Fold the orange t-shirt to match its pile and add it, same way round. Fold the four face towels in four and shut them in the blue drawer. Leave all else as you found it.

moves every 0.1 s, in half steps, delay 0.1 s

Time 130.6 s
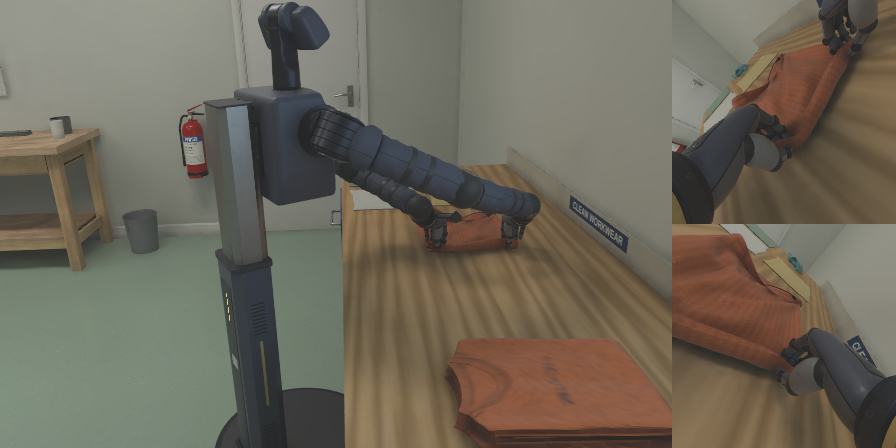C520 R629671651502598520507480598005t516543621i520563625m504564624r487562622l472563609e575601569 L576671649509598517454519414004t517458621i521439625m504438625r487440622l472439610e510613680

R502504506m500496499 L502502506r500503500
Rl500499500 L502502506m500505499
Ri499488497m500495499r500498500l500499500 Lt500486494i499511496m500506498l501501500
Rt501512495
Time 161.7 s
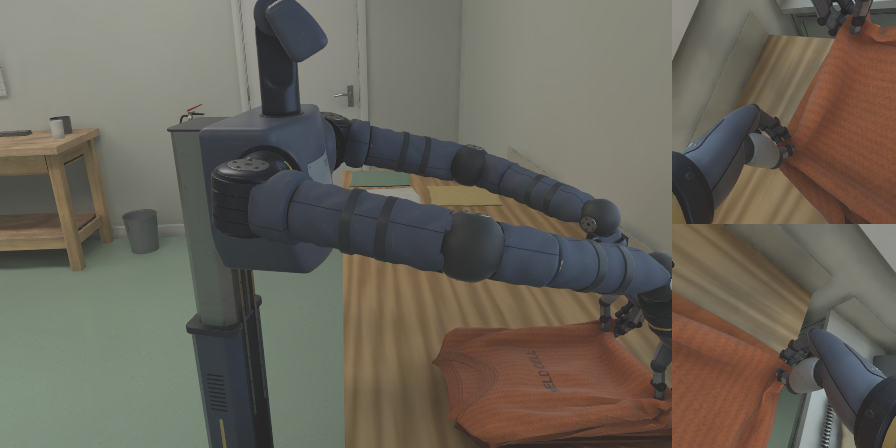C520 R630650435473596503595528488004t515542623i521560625m504561625r488556622l473558609e545575418 L633650488477596515418472550002t520459623i521441626m504443625r488448622l473447610e576583556

R521516502498500494500 L523516501496500495500
R519514501498500494500 L519514501498500494500
R515512502 L513510502498500494500
R509508502499500496500 L509508502
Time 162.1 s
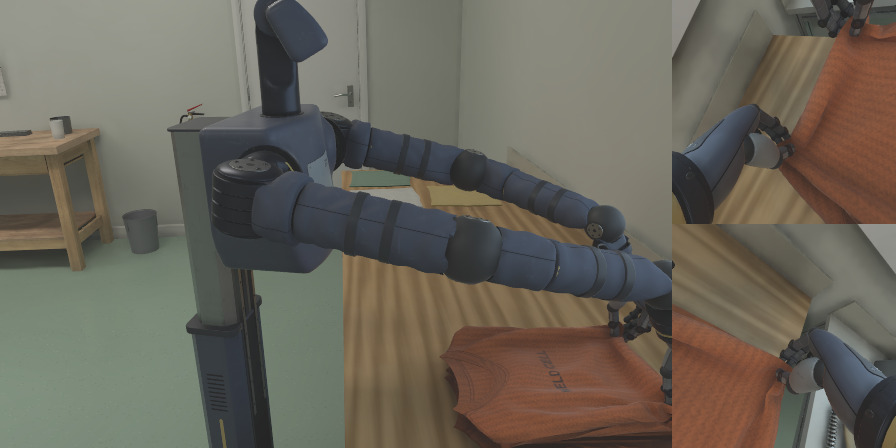C520 R635654435476597503596524488004t515542623i521561625m504561625r488556622l473558609e547579425 L638654489479597513417476550002t520459623i521440626m504443625r488448622l473447610e575585553

R504504501
hold
hold
hold
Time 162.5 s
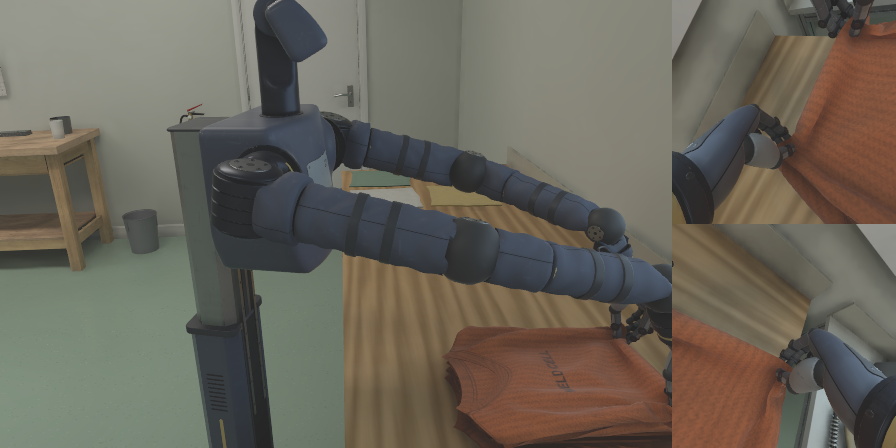C520 R636654436478597502597522488004t515542622i521561625m504561625r488556622l473558609e547580428 L639654489481597512417477550002t520459623i521440626m504443625r488448622l473447610e575586553

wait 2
Rt502515494i499488496 Lt497486495i499512496m500505498r500499500l500498500
Rt502514494m500495498 Lt496499499i500504498m500500499r500494500l500495500
Rt502509497i499491497m500496499r500501500l500501500 L500500500t496507501i500500499m500497500r500492500
R500498500t501499500i500496499m500498500r500503500l500503500 Lt495508501i500499500r500493500l500494500
Rt500492502i500499500m500499500r500504500l500505500 Lt496507500i500498500m500497500l500494500
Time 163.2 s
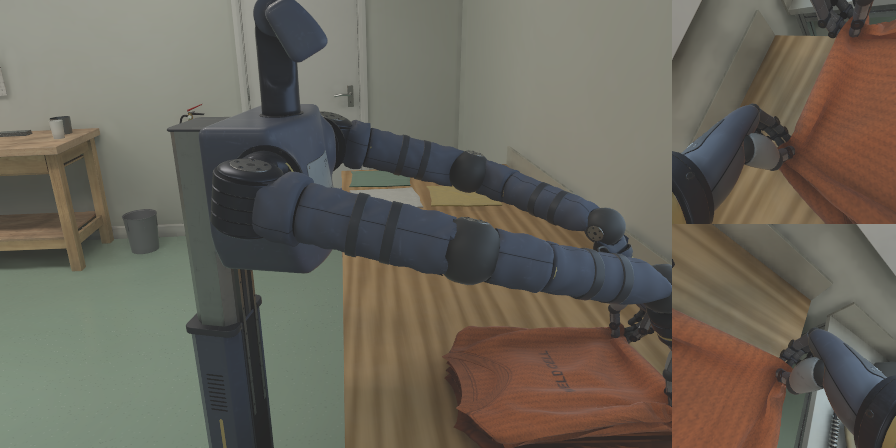C520 R637655436478597502597522488005t515542623i521561626m504562625r487557622l473558609e547580428 L639655489481597512417477550007t517463624i521441625m504441625r488442622l473442610e575586553

Rt500491502 Lt497505500m500499500
Rt500492501r500502500 L500498500t500501500
R500500500t500491501i500503500m500503500r500504500l500504500 Lt501502500i500497500m500497500r500496500l500496500e501492502
Rt500494500 L499498498
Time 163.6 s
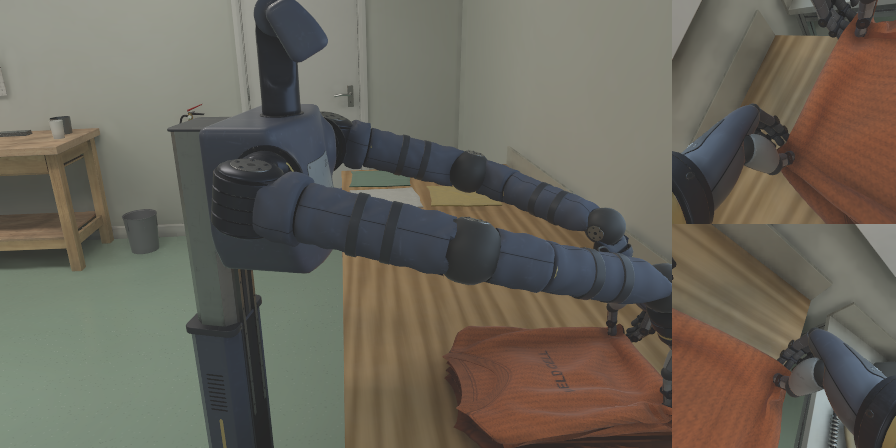C520 R637654436478597502597522488013t515532624i521560626m504561625r487561622l473563609e547580427 L639654489481597512417477550014t514469624i521439625m504439625r488439622l472437610e575586553

Rt500498500
Rt500501500
Rt500498500i500504500m500503500r500504500l500504500 Lt500503500i500496500m500497500r500497500l500497500
R499498498t500498500m500503500 L500498500t500503500
R500498500 L501498502i500497500
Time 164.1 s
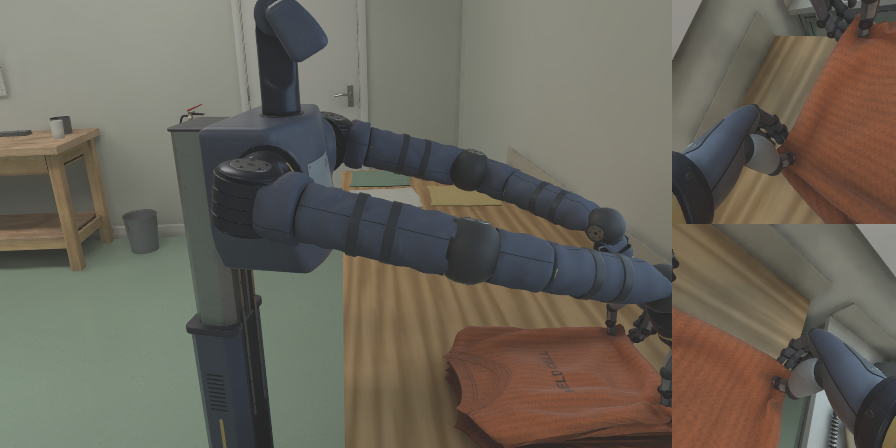C520 R637654436478597502597522488020t515529625i521564626m504564625r487565622l473567609e547580427 L639654489481597512417477550020t515470624i521436625m504435625r488435622l472433610e575585553

hold
Rt500497500i500503500m500503500r500503500l500503500 Lt500504500i500497500m500496500r500496500l500496500
Rt500496500m500503500
R500498500m500503500
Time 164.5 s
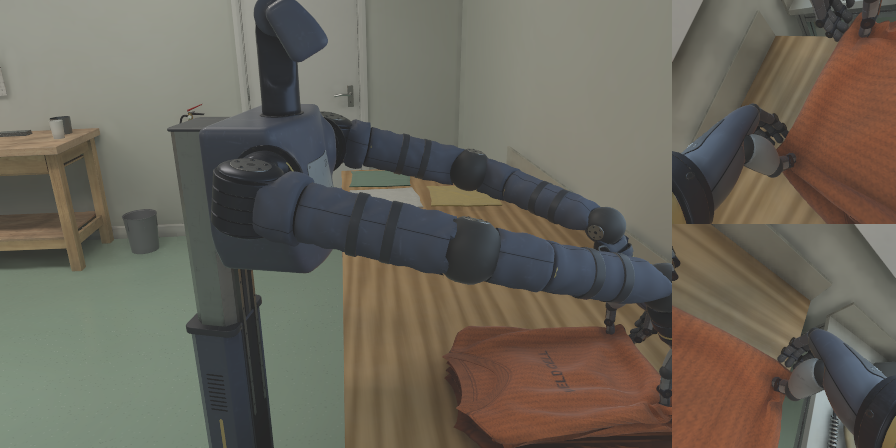C520 R637654436478597502597522488025t515527624i521567626m504567625r487568622l473570609e547580427 L640654489481597512417477550026t515473624i521432625m504433625r487432622l472430610e575585553

Rt500498500 L500498500
Rt500497500i500503500m500503500r500503499l500503500 Lt500504500i500497500m500497500r500497500l500497500
Rt500496500m500503500
Ri500503500r500503500l500503500 Li500497500
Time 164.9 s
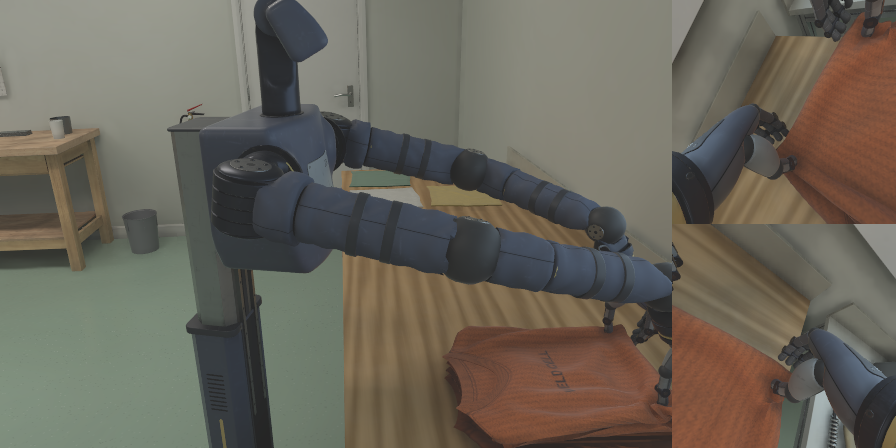C520 R637654435478597502597522488033t515523624i521571626m504571625r487572622l473574609e547580427 L640654489481597512417477550034t515478624i521429625m504428625r487428622l472426610e575585553

Rt500498500
Rt500497500i500503500m500503500r500503500l500503500 Lt500503500i500496500m500497500r500497500l500496500
R498498501t500496500i500503500m500504500r500503500l500503500 L498498501
Rt500497500l500503500
L500498500m500499500
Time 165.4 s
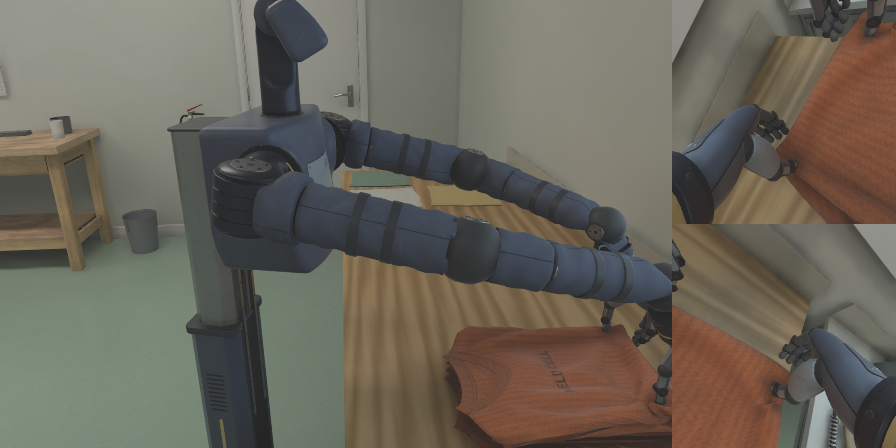C520 R637654436478597502597522488041t515519624i521575626m504575625r487575622l472577609e547580427 L639654489481597512417477550042t514481624i521424626m504425625r487424622l472422610e575585553

R500498500 L500498500
R500490500501500498500 L500490500498500499500
R500478500501500496500 L498478501497500497500
R496460499500500492500e492456454 L494462502496500493500
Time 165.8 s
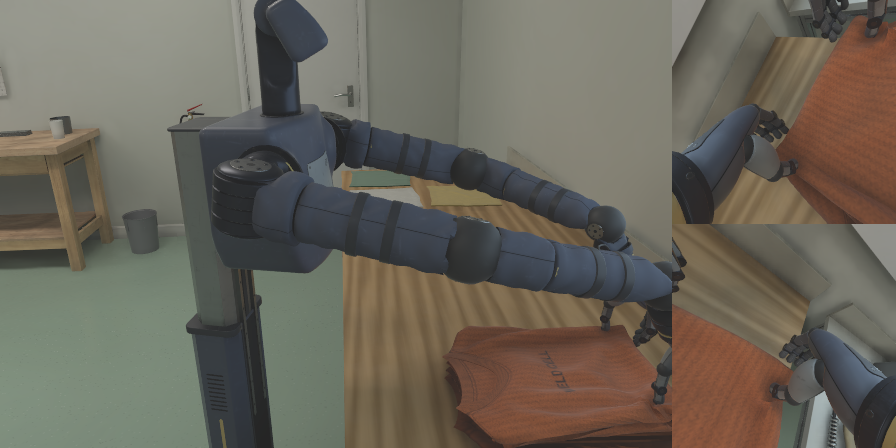C520 R637653436478598503597522488043t515518624i521576626m504577625r487576622l472579609e547579425 L639653489481598511417478550043t514482624i521424625m504424625r487424622l472421610e576584554

R492448500498500488500e487448441 L490448501495500489500
R485444498498498488500e485448442 L485444505495498489500
R480446502499496490500 L478446504495496491500
R473448500500496492500 L471450509496496493500
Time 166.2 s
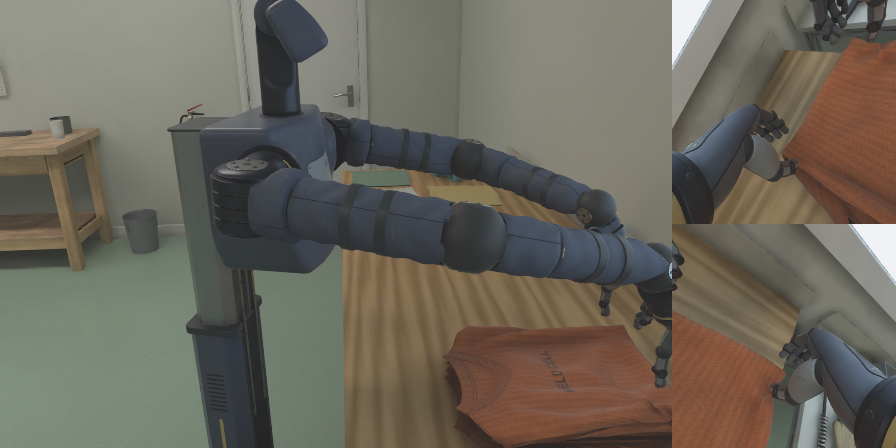C520 R635643436486599501598514489043t515518624i521576626m504577625r487576622l472579609e544569414 L638643489488599508415486551043t514482624i521424625m504424625r487424622l472421610e576580563

R465454500500494494500 L466452512496496493500
R454454501500492494500 L457454517496494495500
R444456500500492494500 L448458522496494495500e491476555
R434460501500494494500 L439460527496494495500e488478558
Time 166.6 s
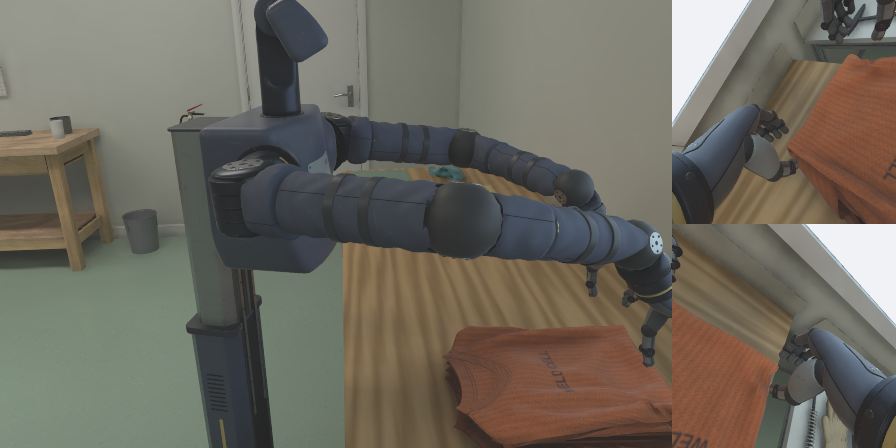C520 R628633436492600501599508493043t515518624i521576626m504577625r487576622l472579609e538559402 L631632491494600504412492548043t514482624i521423625m504424625r487424622l472421610e575576573

R427466501500494494500 L431466529496494495500e486482557
R427474501500494494500 L431472529496496495500
R432480502501494496500e454478458 L437480527497496497500
R448488501499496498500e464484469 L452490521499496498500
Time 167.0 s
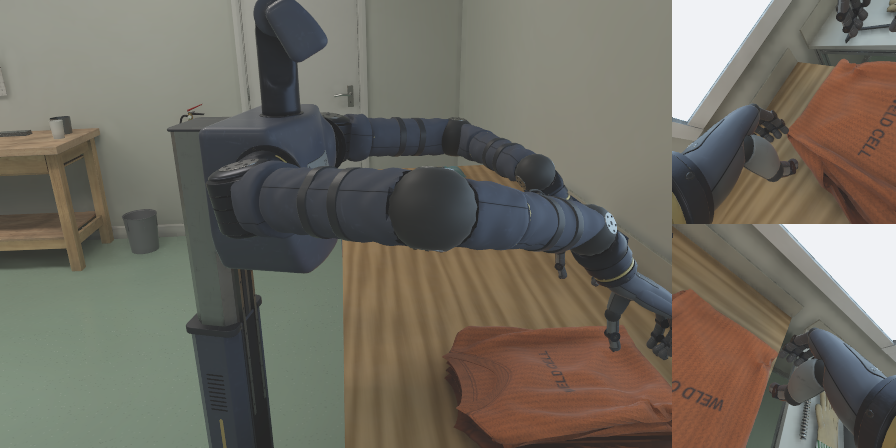C520 R613625436499600500600501497043t515518624i521576626m504577625r487576622l472579609e527552390 L617625497499600501410499544043t514482624i521423625m504424625r487424622l472421610e572572586

R466494500499498498500e478492482 L469496514499498498500
R485500500500498500500 L485500507
L496500501
R500500500
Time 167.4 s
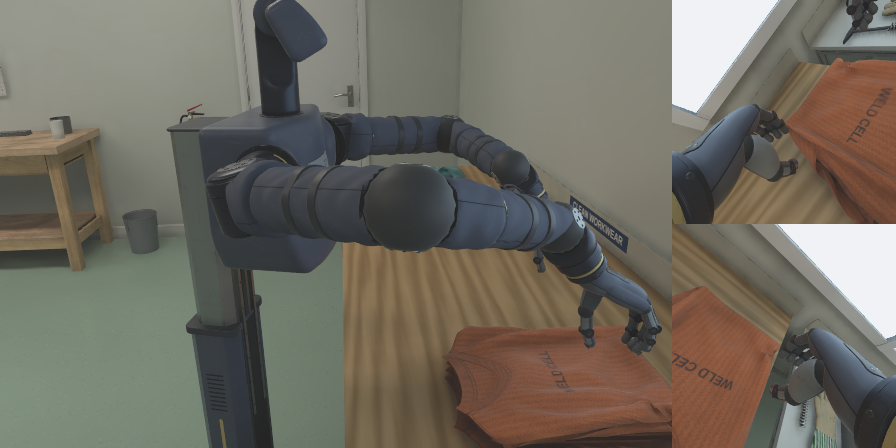C520 R605623436501600500600499500043t515518624i521576626m504577625r487576622l472579609e522550385 L609623500501600500409501542043t514482624i521423625m504424625r487424622l472421610e570571591

hold
L499500502
L497500509500504500500
L496504520498510499500
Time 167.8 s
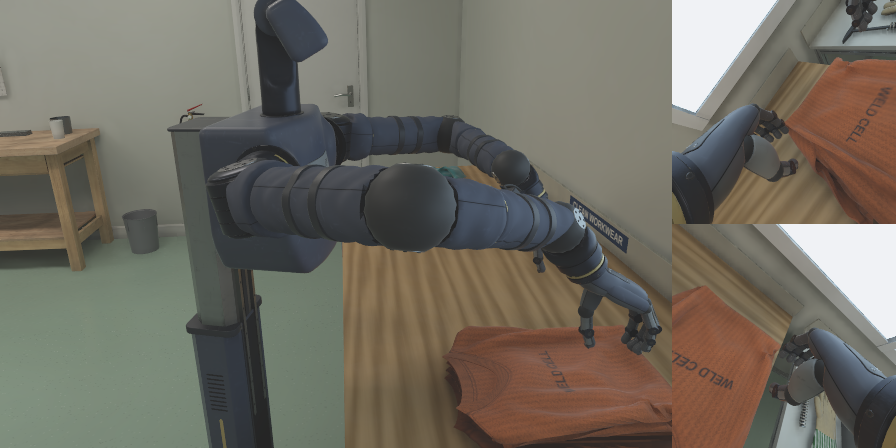C520 R605623435500600500600500500043t515518624i521576626m504577625r487576622l472579609e522550385 L609623501500600500409500542043t514482624i521423625m504424625r487424622l472421610e570571591

L492510536496516495500
L488514552494522493500
L487518560494528493500
L485522561494532493500
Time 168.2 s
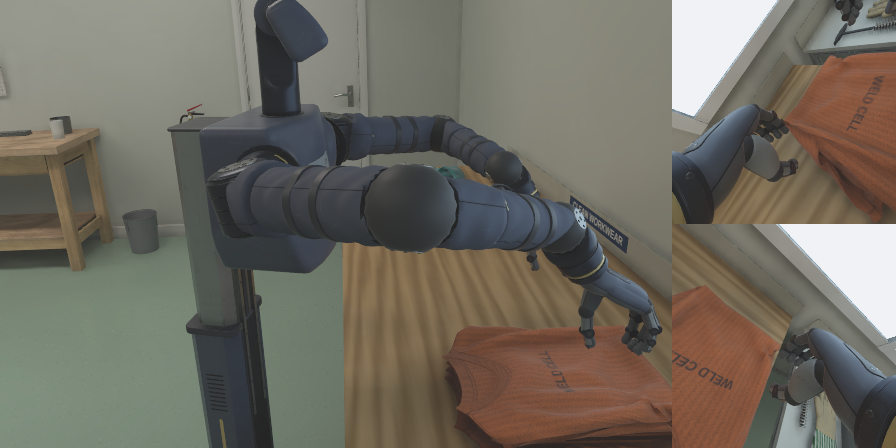C520 R605623435500600500600500500043t515518624i521576626m504577625r487576622l472579609e522550385 L607625508503600497415504553043t514482624i521423625m504424625r487424622l472421610e565572601

L486524557491532492500
L486526552491532492500
L487528546494532493500
L487530539494532493500
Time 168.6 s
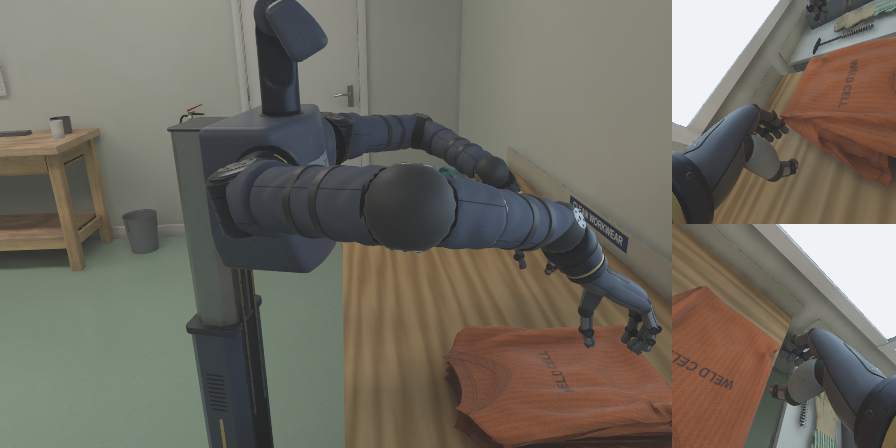C520 R605623436500600500600500500043t515518624i521576626m504577625r487576622l472579609e522550385 L604630520508599491431512571043t514482624i521423625m504424625r487424622l472421610e553573615

L488532535489532493500
L488532531486530494500
L492532528486526494500
L494530523486524494500
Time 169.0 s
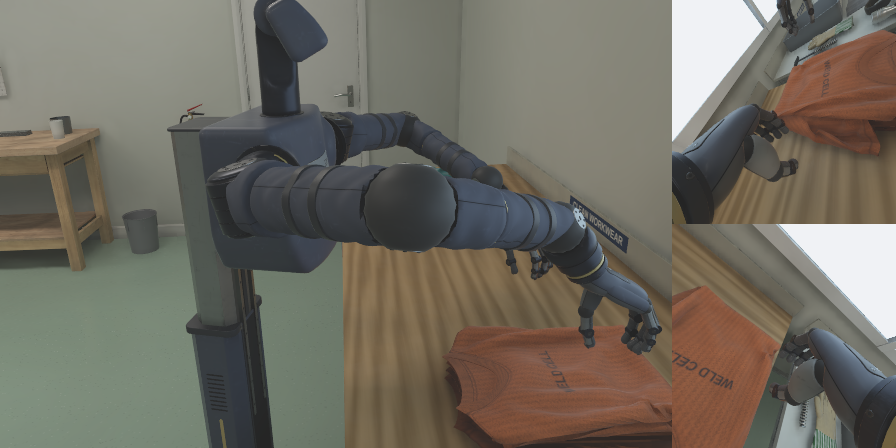C520 R605623436500600500600500500043t515518624i521576626m504577625r487576622l472579609e522550385 L602637527510598481450521584043t514482624i521423625m504424625r487424622l472421610e545573622

L493532519488524493500
L493536519486526494500
L493538517486526494500
L493538512486526494500
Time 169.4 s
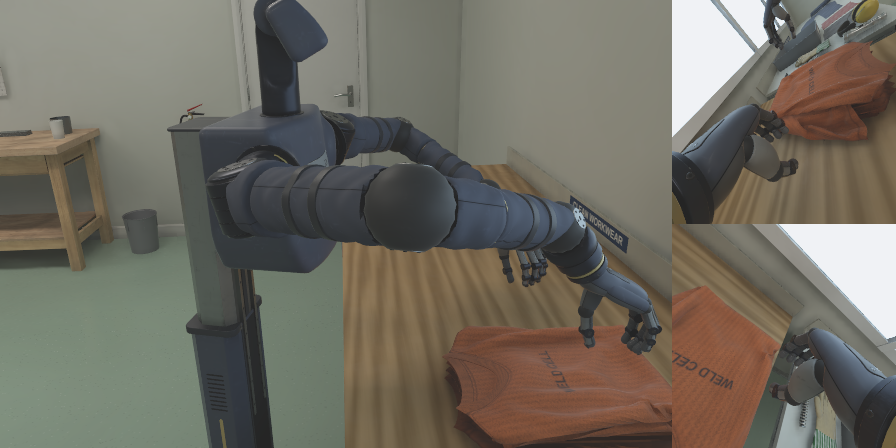C520 R605623436500600500600500500043t515518624i521576626m504577625r487576622l472579609e522550385 L600644532510595470467532589043t514482624i521423625m504424625r487424622l472421610e541578624

L496534507486522494500
L497524503491516497500
L498514501495510497500
hold
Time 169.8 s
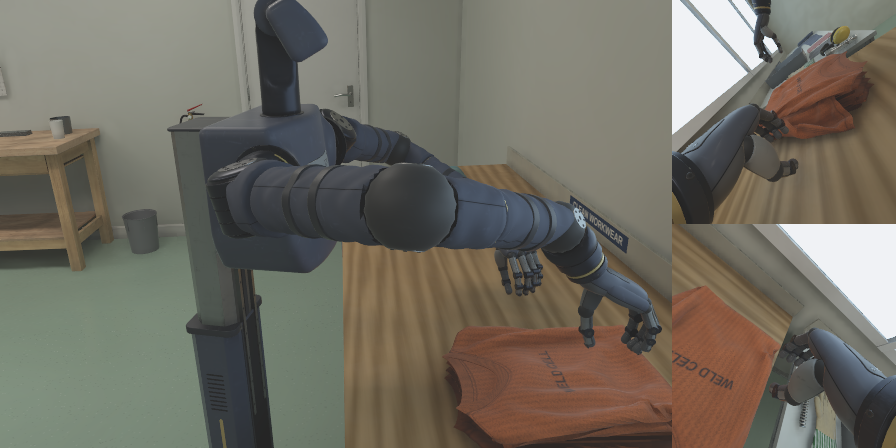C520 R605623436500600500600500500043t515518624i521576626m504577625r487576622l472579609e522550385 L599651534507591459482541589043t514482624i521423625m504424625r487424622l472421610e539586622

hold
hold
hold
R496500507500496500500t500503500i500498500m500499500r500498500l500498500
R492500515500492500500t501507499i500496499m500498499
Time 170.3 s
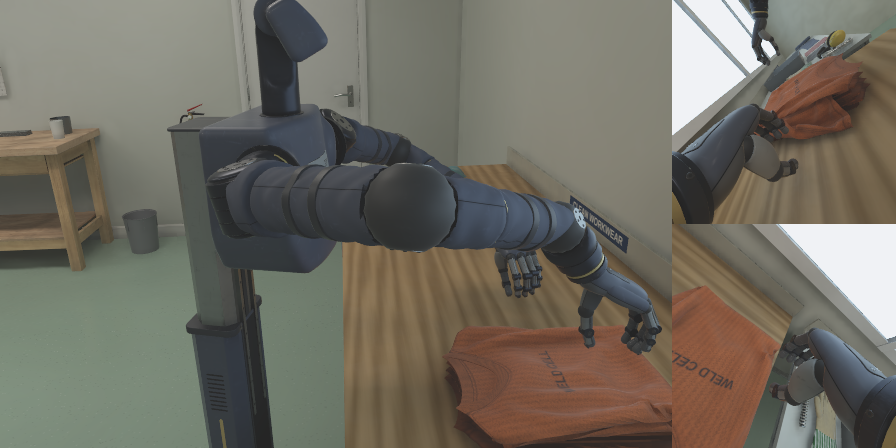C520 R605623436500600500600500500043t515518624i521576626m504577625r487576622l472579609e522550385 L599652533507591458484542589043t514482624i521423625m504424625r487424622l472421610e540587622

R485500527500484500500t500503500i500498500m500499500r500499500
R481502539500478500500t500499500m500499500
R477504547500474500500i500501500
R473506550500470500500i500501500m500499500
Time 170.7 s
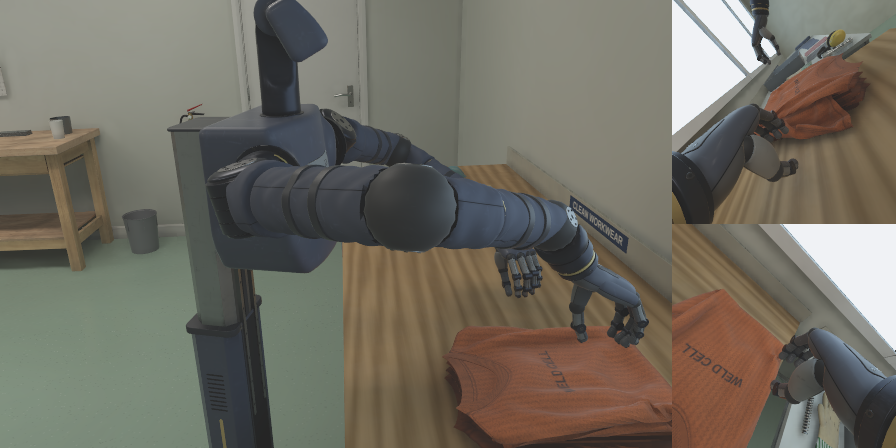C520 R602623441500600500599500511038t515522624i521573626m504575625r487575622l472577609e522550385 L599652533507591458484542589043t514482624i521423625m504424625r487424622l472421610e540587622

R473508550500470500500
R473510550500470500500e509500508
R473510550500470500500e509494510
R473510550502468499500
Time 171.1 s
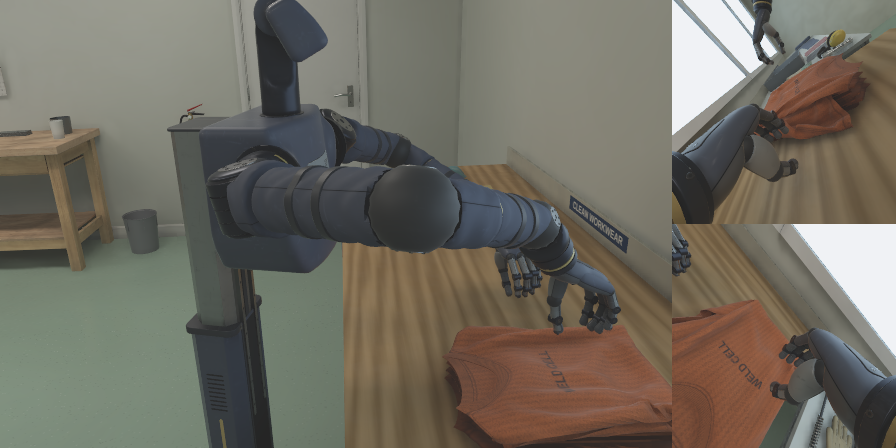C520 R596625452500600499594500533040t515520624i521574625m504575625r487575622l472577609e523550387 L599652533507591458484542589043t514482624i521423625m504424625r487424622l472421610e540587622

R475512549502468499500
R475514547501470502500
R476514545501470502500
R477514547500470500500
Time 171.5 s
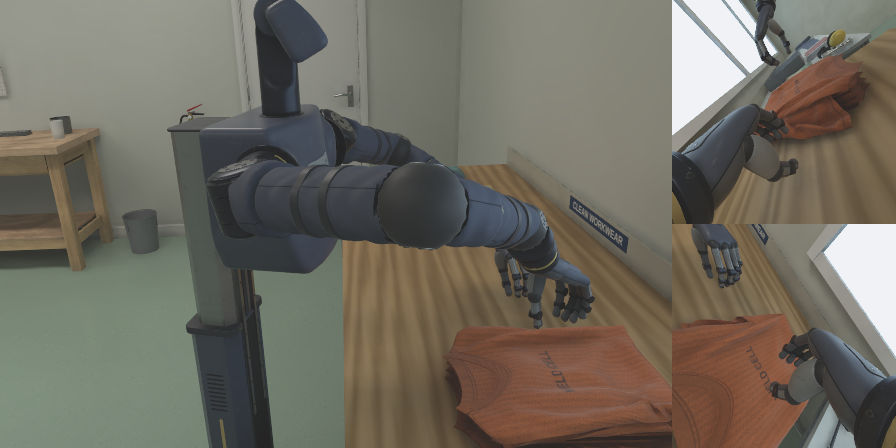C520 R591628463500600500584500554040t515520624i521574625m504575625r487575622l472577609e526550389 L599652533507591458484542589043t514482624i521423625m504424625r487424622l472421610e540587622

R477514547500470500500
R476514545500470500500
R475516543500470500500e518502520
R475518543500470500500
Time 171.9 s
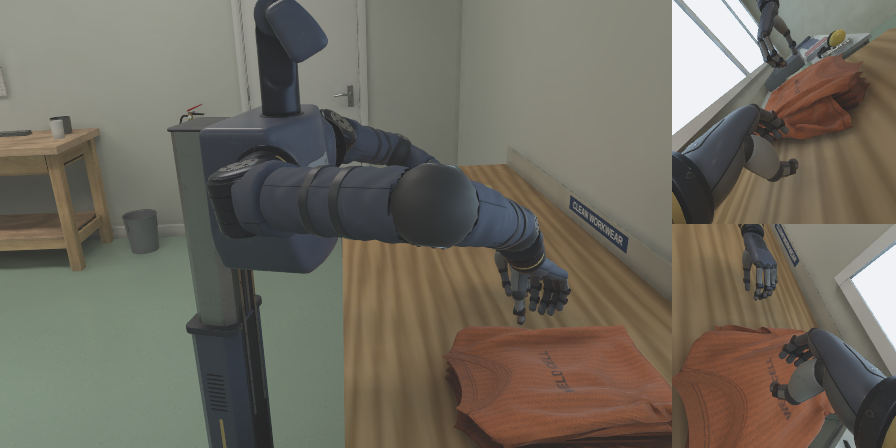C520 R586631473500600500569500572040t515520624i521574625m504575625r487575622l472577609e530552393 L599652533507591458484542589043t514482624i521423625m504424625r487424622l472421610e540587622

R478518544501470502500
R478520544499470502500
R479522542498470501500
R479526540498470501500
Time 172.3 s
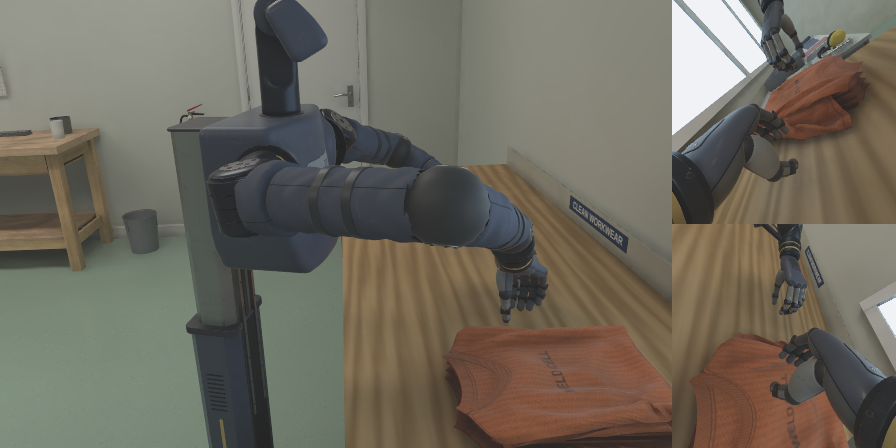C520 R580635483500600499551501586040t515520624i521574625m504575625r487575622l472577609e534554398 L599652533507591458484542589043t514482624i521423625m504424625r487424622l472421610e540587622

R477528540498470501500
R479530540498470501500
R479530540498470501500
R480530537498470501500e521530533
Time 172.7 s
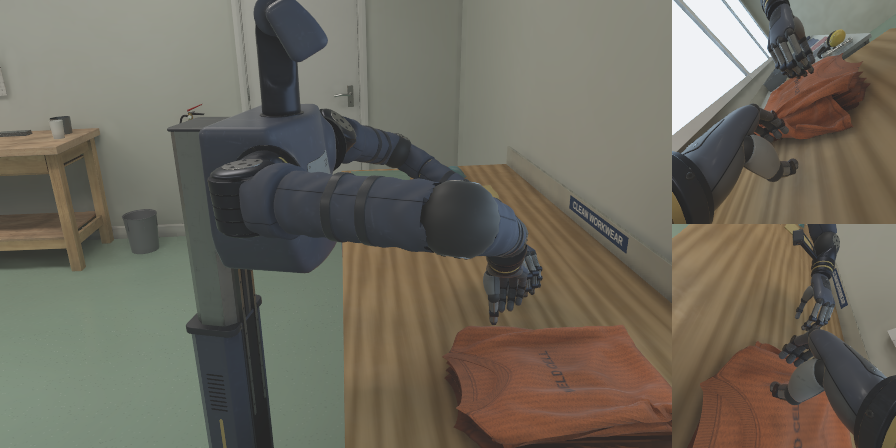C520 R576641491499600497530503595040t515520624i521574625m504575625r487575622l472577609e539561404 L599652533507591458484542589043t514482624i521423625m504424625r487424622l472421610e540587622

R481530535498472501500
R484528530498476501500
R487520521498482501500
R493512512500488500500
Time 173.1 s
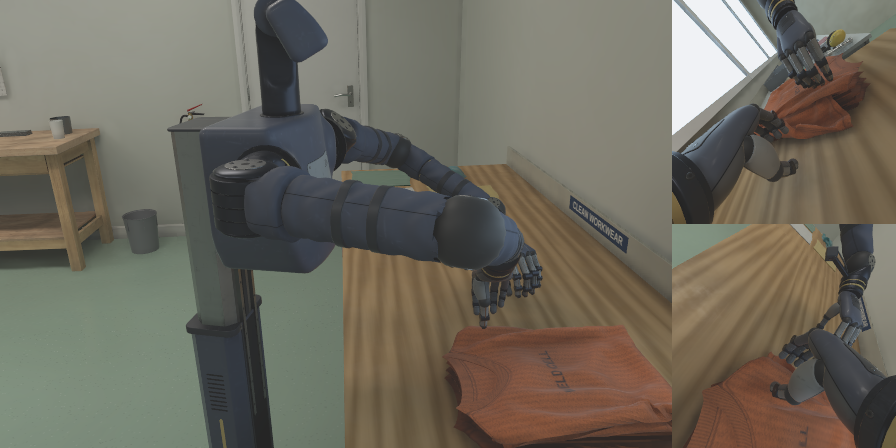C520 R571648499500600495509505599040t515520624i521574625m504575625r487575622l472577609e542567410 L599652533507591458484542589043t514482624i521423625m504424625r487424622l472421610e540587622

R497506505
hold
hold
R499506502
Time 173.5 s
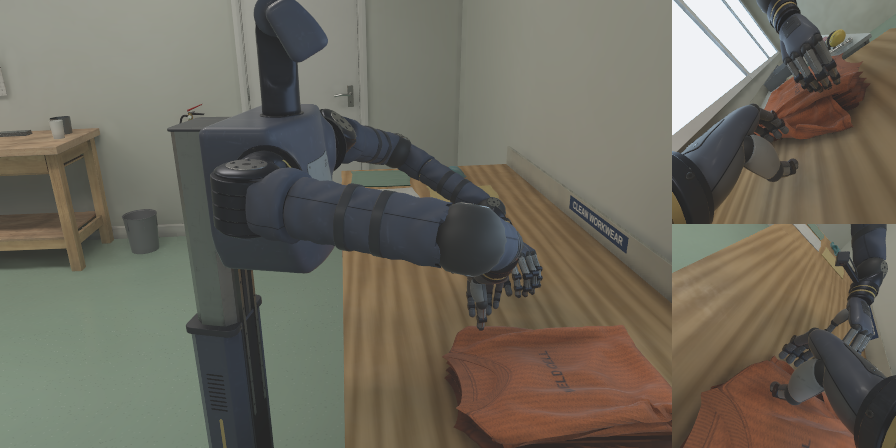C520 R571649501500600495504505600040t515520624i521574625m504575625r487575622l472577609e543570412 L599652533507591458484542589043t514482624i521423625m504424625r487424622l472421610e540587622

R499514502
R497528505
R498536507
R498530507
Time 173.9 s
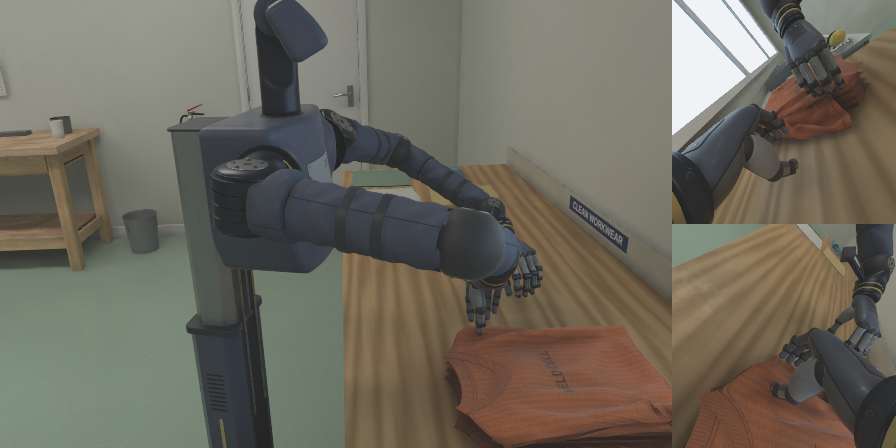C520 R570654502500600495504505600040t515519624i521574625m504575625r487575622l472577609e543572413 L599652533507591458484542589043t514482624i521423625m504424625r487424622l472421610e540587622

R499520504
R499514502
R500510500e501502504
R500508500e501500504
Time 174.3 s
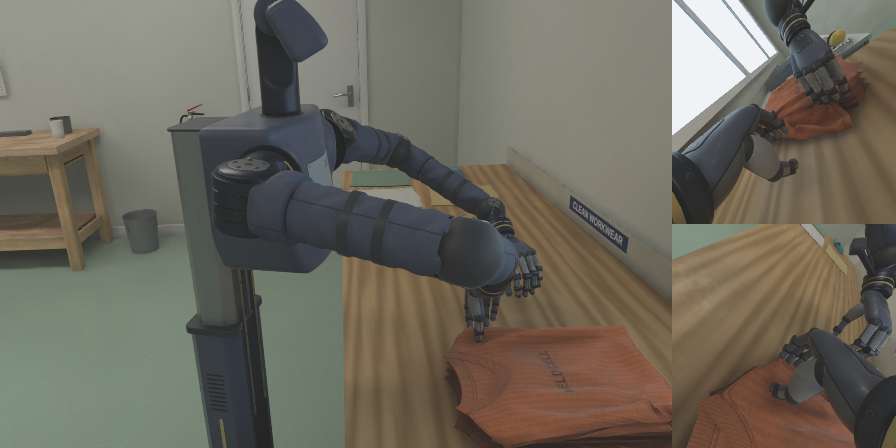C520 R570658503500600495504505600040t515519624i521574625m504575625r487575622l472577609e544575414 L599652533507591458484542589043t514482624i521423625m504424625r487424622l472421610e540587622

R499510498i500499500r500497500l500497500e501504502
Rt500505500i500497500m500499500r500494500l500494500e500504500
R499510496t500503500i500496500m500497500r500497500l500497500
Rt500501500i500499500m500499500r500498500l500498500
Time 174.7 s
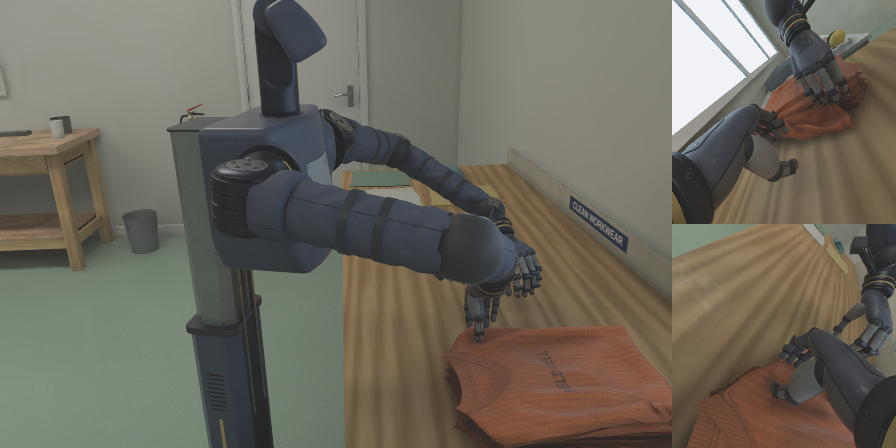C520 R570658503500600495504505600039t515519624i521573625m504574625r487571622l472573609e544575415 L599652533508591458484542589043t514482624i521423625m504424625r487424622l472421610e540588622

R499510496t501505500i500498500m500499500r500497500l500497500
R498510494t500503500i500497500m500497500r500498500l500498500
Rt500504500i500495500m500495500r500497500l500497500
R501510496t500504500m500495500
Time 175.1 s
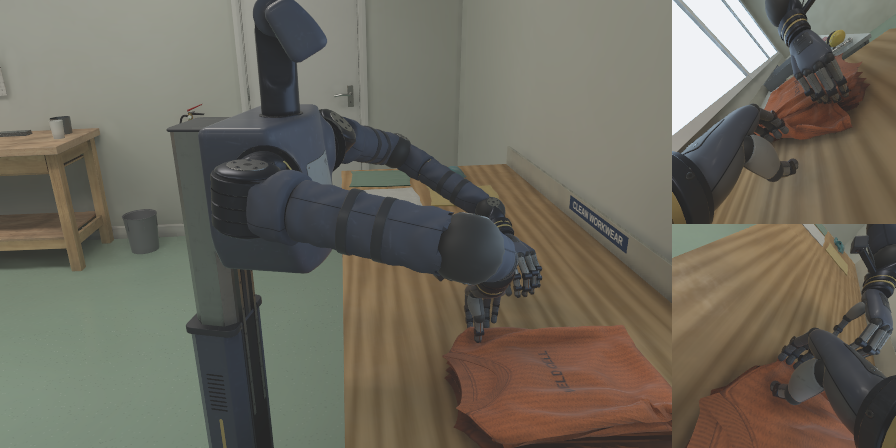C520 R570658502500600494504506600034t515521624i521569625m504571625r487569622l472571609e544574415 L599652533508591458484542589043t514482624i521423625m504424625r487424622l472421610e540587622

R501510496i500496500m500495500r500496500l500496500
R499510496t500504500m500496500
R499510496i500496500m500495500r500496500l500496500
R499510496t500504500
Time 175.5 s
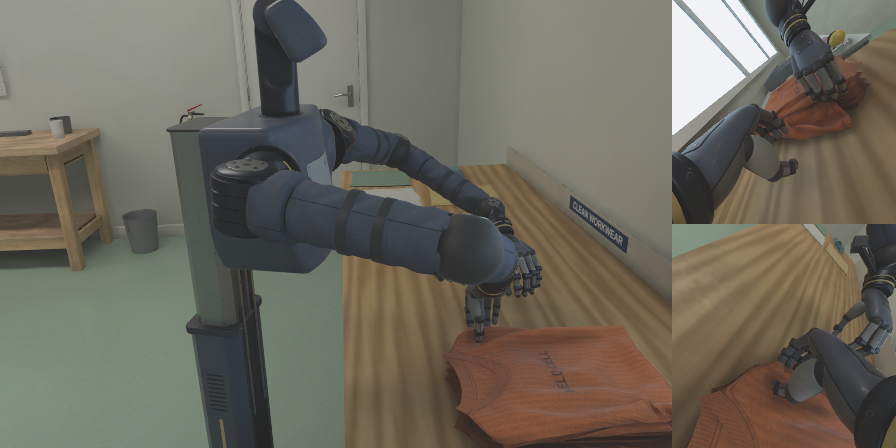C520 R570658502500600494504506600027t515523624i521565626m504565625r487565622l472567609e544574414 L599652533508591458484542589043t514482624i521423625m504424625r487424622l472421610e540587622

R499510496t500508500i500496500m500496500r500496500l500496500
R499510496t501503500i500498499m500499500r500494500l500494500
R499510496t501510498i500494498m500497499r500494500l501494500
R499510496t502517496i500491497m500495498r500495500l501495500
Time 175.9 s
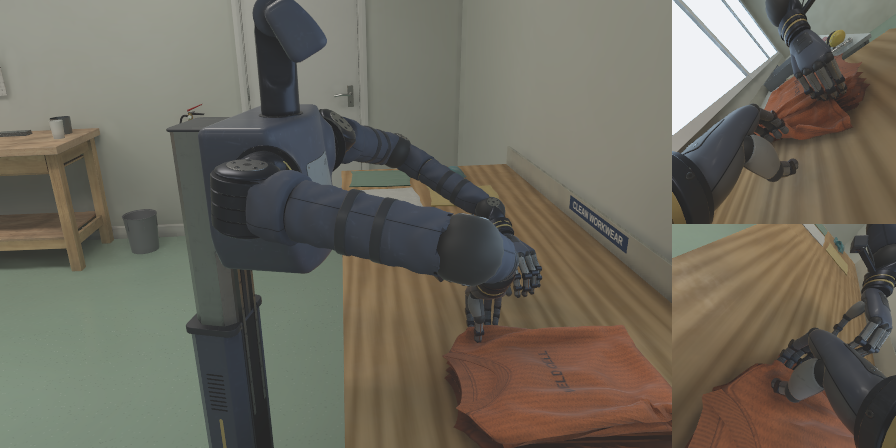C520 R570658501500600494504506600021t515525624i521561625m504561625r487559622l472561609e544574414 L599652533508591458485542589043t514482624i521423625m504424625r487424622l472421610e540587622

R499510496t502517496i499491498r500497500
R499510498
Rt501513497i500496500m500498500r500498500l500498500
R498508501i500496499m500498500r500497500l500497500
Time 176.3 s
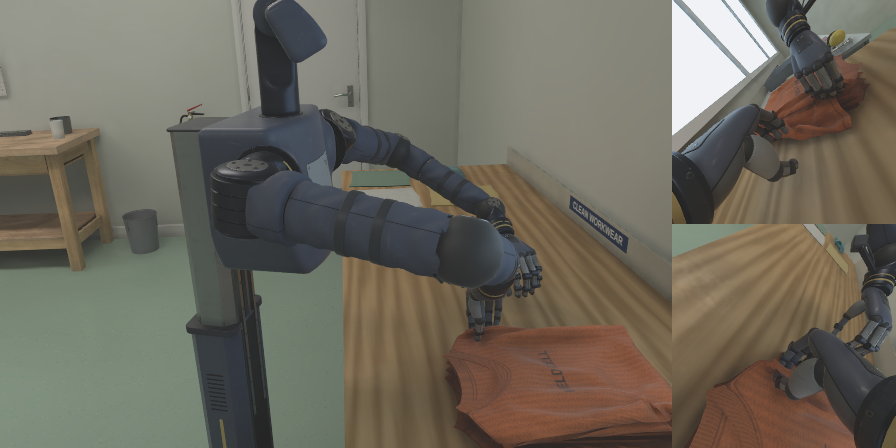C520 R570658500500600495504505600006t516534623i520553623m504557623r487556622l473558609e543575413 L599652533508591459485542589043t514482624i521423625m504424625r487424622l472421610e540587622

Rt501512497m500497500
Rt501512496i500495498m500497499r500496499l500497500
Ri500494498
Rt501512496m500498500l500498500
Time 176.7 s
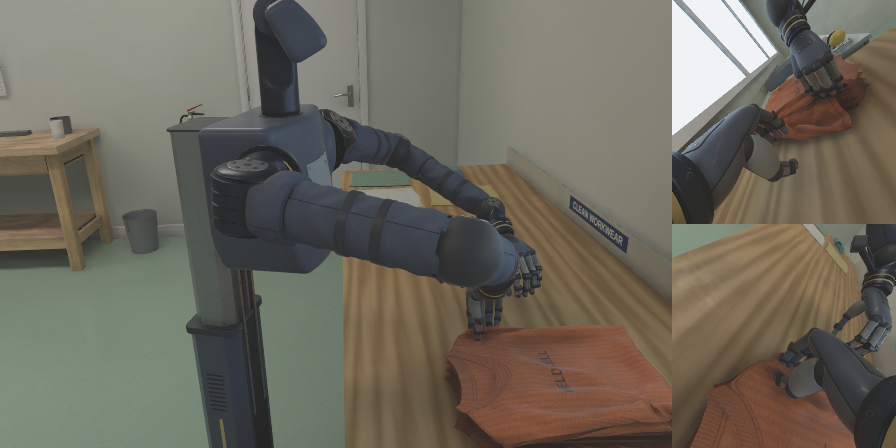C520 R570658500500600495504505600002t516536623i521553624m504554623r487553622l473554609e543575413 L599652533508591459484542589043t514482624i521423625m504424625r487424622l472421610e540587622

Rr500498500
Ri499494498m501497500l500499500
Rt501513496r500498500l500499500
Ri499493498l500498500
Rm500497499
Rt501514496r500498500
R499504498i500493498
R501498496502500501500l500499500
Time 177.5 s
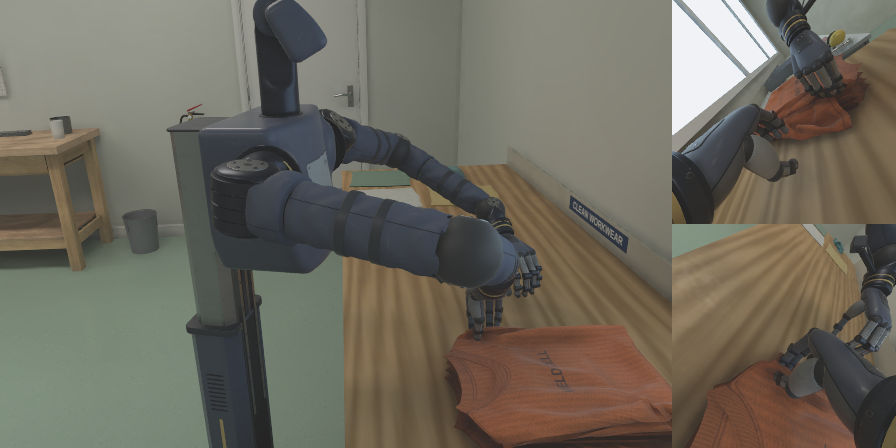C520 R570658500500600495504505600001t515536623i520552624m504552624r487549622l472551609e543575413 L599652533508591458484542589043t514482624i521423625m504424625r487424622l472421610e540587622

R503486495506500500500t501515495i500492497m500497499r501498500
R502474493508500500500i499491497m500496499l500499500 L499500498
R503464491508500500500l500499500
R507462488510500499500t501515495
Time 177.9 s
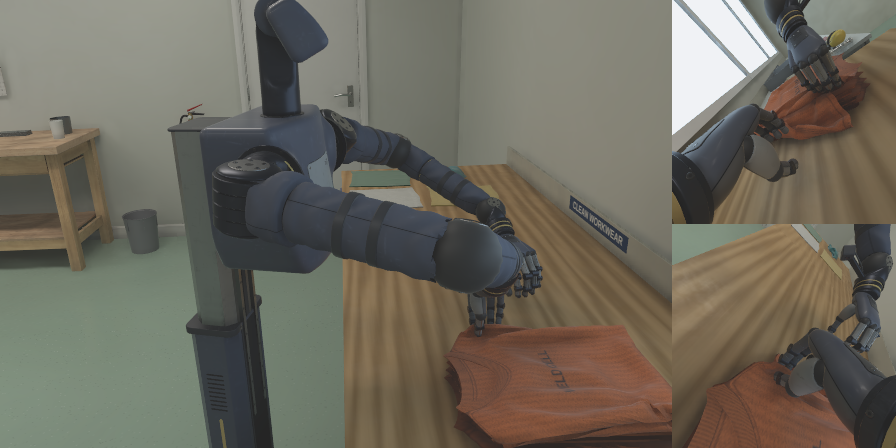C520 R571654499500600499504501600001t516536623i520552625m504552625r488548622l472550609e542575410 L599652533507591458484542589043t514482624i521423625m504424625r487424622l472421610e540588622

R506462486511500501500i500490496m500495498
R507462481509500502500t501516495e483494470
R508462479508500500500e483492472
R510464478510500499500e481496470
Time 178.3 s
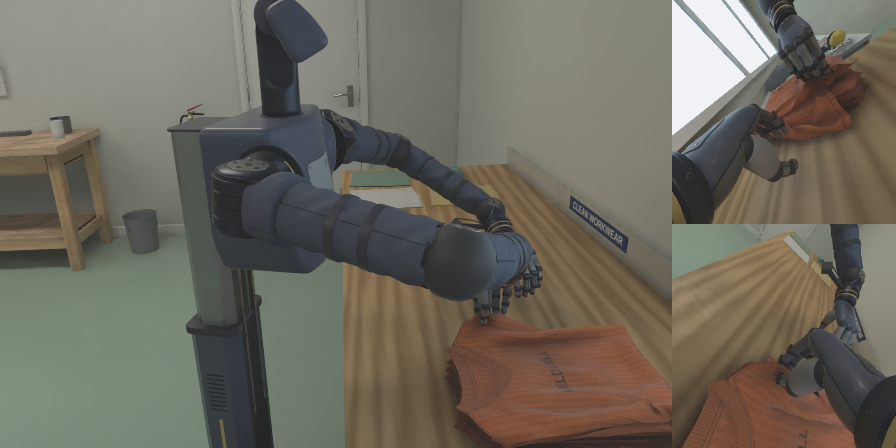C520 R572645496500600506504494600000t516536624i521552625m504552625r488547622l472549609e538574404 L599652533507591458484542589043t514482624i521423625m504424625r487424622l472421610e540587622

R508468477510500499500t501516494m501495498
R510468476510500499500
R511470476509500502500
R511472476509500502500
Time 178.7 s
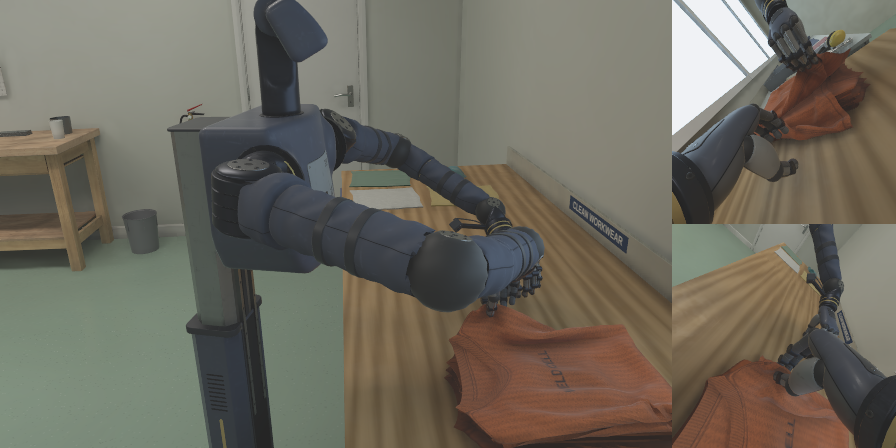C520 R574638491501599514504486599000t516536624i521552625m504552625r488547622l472549609e534574398 L599652533507591458484542589043t514482624i521423625m504424625r487424622l472421610e540587622

R511472474510500499500 L501500502
R512472471510500499500
R514474469508500500500
R514476469508498500500t501516494
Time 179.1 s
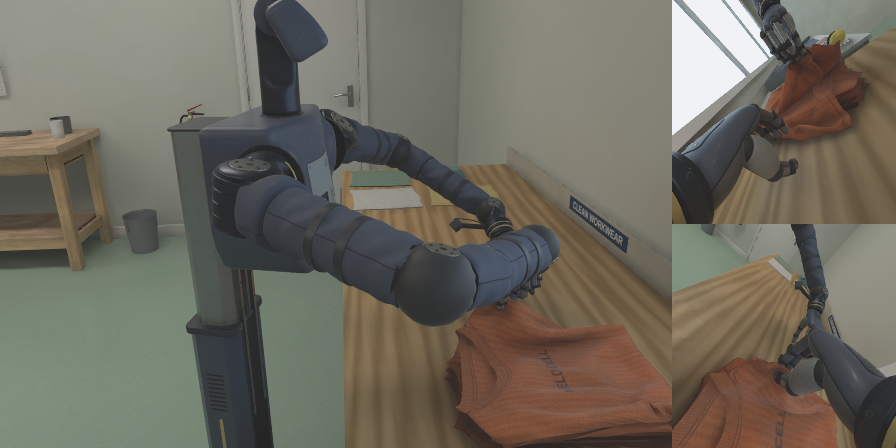C520 R577632486501598521504479598000t516537624i521552625m504552625r488547622l472549609e530575392 L599652533507591458484542589043t514482624i521423625m504424625r487424622l472421610e540587622

R514480469508500500500
R513482473508500500500
R509488481
R505494488502500501500
